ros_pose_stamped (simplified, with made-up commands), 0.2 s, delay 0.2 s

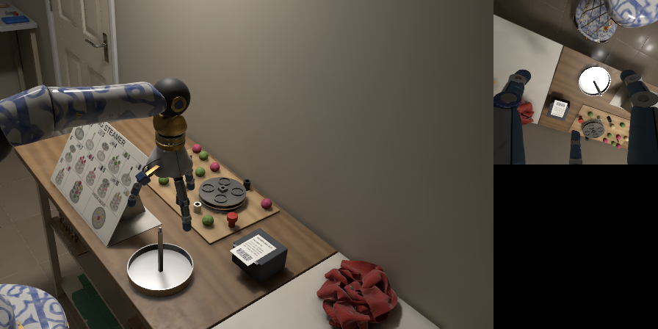R 467 -24 1226, 0 0 -100, 0 100 0, 142, tips 0 -82 147, 71 41 147, -71 41 147. Base. Camera 118 -777 1861, 49 69 -53, 84 -53 9
pose: {position: {x: 0.4673, y: -0.0245, z: 1.2263}, orientation: {x: 0.000, y: 1.000, z: 0.000, w: 0.000}}
gripper: {position: 0.1421}
thumb: {thumb_x: 0.0000, thumb_y: -0.0818, thumb_z: 0.1467}
index: {index_x: 0.0707, index_y: 0.0408, index_z: 0.1467}
middle: {middle_x: -0.0707, middle_y: 0.0408, middle_z: 0.1467}
base: {forward: 0.0000, left: 0.0000, turn_left: 0.000}

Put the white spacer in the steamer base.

pose: {position: {x: 0.4672, y: -0.0246, z: 1.2264}, orientation: {x: 0.000, y: 1.000, z: 0.000, w: 0.000}}
base: {forward: 0.0387, left: 0.1061, turn_left: 0.030}
